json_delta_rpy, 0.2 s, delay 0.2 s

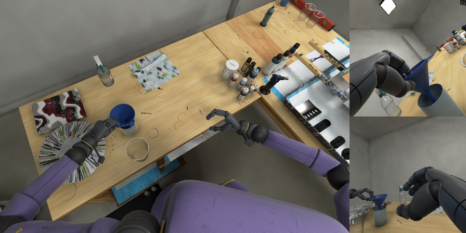R 464 88 239, -29 87 -39, 66 48 58, 34, tips 17 16 105, 26 65 107, 7 65 107. L 375 499 174, 66 -22 -72, -69 19 -70, 0, tips 17 -33 105, 26 -46 106, 7 -46 106. Camera 158 209 906, 40 5 -91, 23 -97 5

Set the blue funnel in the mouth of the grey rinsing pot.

{"right": {"grip": 0.40}, "left": {"position": {"x": 0.4, "y": 0.3, "z": -17.8}}}
